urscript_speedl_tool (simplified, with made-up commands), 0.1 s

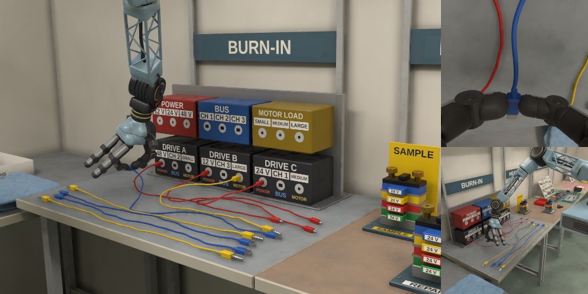R -291 407 1698, -28 93 25, -79 -7 -61, 8, tips 0 -18 157, 30 126 156, 0 14 160, -30 124 158. Camera 1330, -1 20 98, 100 3 0

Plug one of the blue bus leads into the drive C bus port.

speedl(in_tool([0.180, -0.125, -0.105, 0.30, -0.03, 0.67]), a=5)
rq_move(255)
set_thumb([0.000, 0.000, 0.000])
set_index([0.000, 0.000, 0.000])
set_middle([0.000, 0.000, 0.000])
set_ring([0.000, 0.000, 0.000])
